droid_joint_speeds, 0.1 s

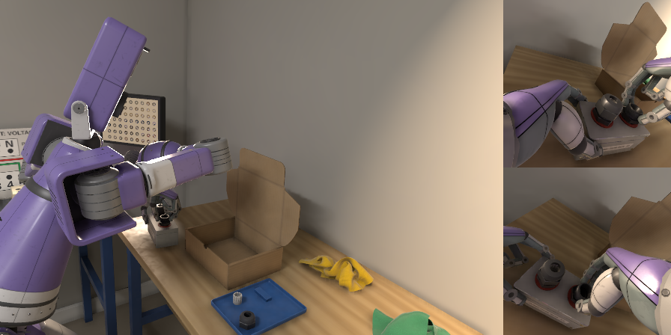R joints 126 -2 -102 124 -114 104 -42, 347 79 94, 0 0 -100, 97 -23 0, 28, tips 15 23 124, 24 66 125, 6 65 126, -10 40 66. L joints 2 64 2 123 111 -35 5, 365 168 46, -17 -82 -54, -98 21 0, 70, tips 15 -4 124, 24 -89 126, 6 -89 125, -10 -43 55. Torso joints 412. Base. Camera -155 -968 626, 61 74 -29, 78 -62 6

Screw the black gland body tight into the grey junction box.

[0.00, 0.00, 0.01, -0.01, 0.03, 0.04, 0.06, 0.89, 0.007, 0.072, -0.015, -0.005, -0.050, -0.012, 0.000, -0.011, -0.017, 0.000, 0.000, -0.021, 0.01, 0.01, -0.02, 0.01, -0.02, 0.02, 0.03, 0.42, 0.000, 0.000, 0.000, 0.000, 0.000, 0.000, 0.000, 0.000, 0.000, 0.000, 0.000, 0.000, 0.000, 0.000, 0.000, 0.00]
